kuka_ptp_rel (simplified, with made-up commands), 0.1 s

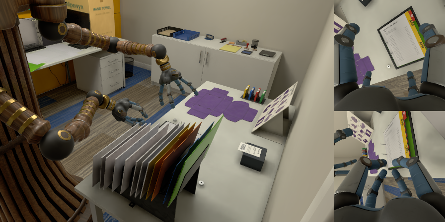R joints 0 56 -105 107 -7 -80 -65, 519 331 170, 72 48 -50, -63 15 -76, 28, tips 0 -24 179, 24 0 178, 0 24 179, -24 0 178. L joints 87 67 -89 116 59 -72 120, 669 489 254, 49 -6 -87, 3 -100 9, 195, tips 0 110 179, 110 0 179, 0 -110 179, -110 0 179. Torso joints 400. Base. Camera 988 -654 896, -27 81 -53, 93 35 6

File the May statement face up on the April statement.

R: PTP_REL {A1 2.24, A2 2.86, A3 -0.79, A4 4.08, A5 2.04, A6 0.24, A7 -3.10}
R: GRIP(27.7)
L: PTP_REL {A1 -0.48, A2 0.85, A3 -0.91, A4 2.13, A5 0.10, A6 -0.47, A7 -1.14}
SET_torso({t1 -0.9})
